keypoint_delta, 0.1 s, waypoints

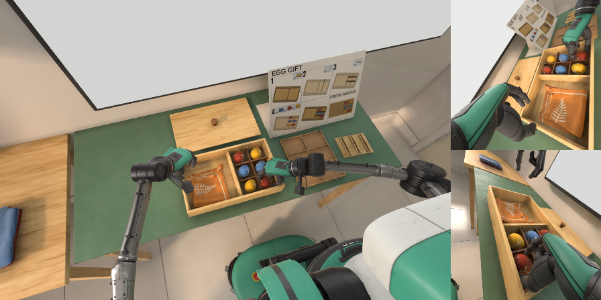R 170 865 309, -15 98 -14, -89 -7 45, 28, tips 13 16 124, 15 74 126, 7 45 63, -10 43 56, -22 41 51. L -125 737 301, 0 100 0, -46 -1 -89, 42, tips 15 -18 124, 24 -75 125, 7 -75 125, -10 -40 66, -21 -39 60. Base. Camera 909, 1 89 46, 100 -1 0

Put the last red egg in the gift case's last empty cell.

R501499498503500498495499503t502495500i500502499m500500500r500499500l501499501 L500500499498499497502499505t500500500i500501500r500500500l501500499 B500500500
